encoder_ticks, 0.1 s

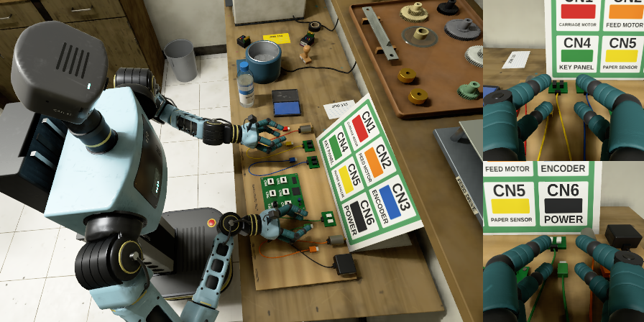R joints 20 42 -64 123 -39 -69 172, 500 -122 71, 97 0 -24, 1 -100 0, 26, tips 19 -21 131, 19 21 131, -19 21 131, -19 -21 131. L joints -11 31 -29 138 -33 -58 142, 474 164 119, 96 0 -28, 0 -100 0, 26, tips 19 21 131, 19 -21 131, -19 -21 131, -19 21 131. Torso joints 653. Base. Camera 349 -366 879, -1 51 -86, 99 -9 -7
2271,2522,1317,3450,1602,1262,4007,26,19,-21,131,19,21,131,-19,21,131,-19,-21,131,1919,2401,1712,3623,1678,1393,3663,26,19,21,131,19,-21,131,-19,-21,131,-19,21,131,653,0,0,2048

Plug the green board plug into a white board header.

2248,2496,1343,3389,1580,1318,4018,24,19,-18,131,19,19,131,-19,19,131,-19,-18,131,1919,2401,1712,3623,1677,1393,3664,26,19,21,131,19,-21,132,-19,-21,132,-19,21,132,653,0,0,2048
